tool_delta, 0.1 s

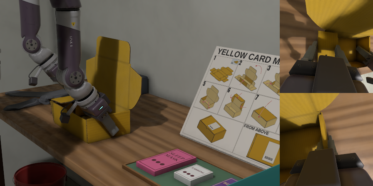R -90 447 1244, 47 83 31, 57 -3 -82, 14. L -222 383 1436, 60 79 12, 44 -20 -88, 62. Base. Camera 475, 0 26 97, 100 1 0

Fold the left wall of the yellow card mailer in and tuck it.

R497500505498505500497 L496513507499500499484 B500500500
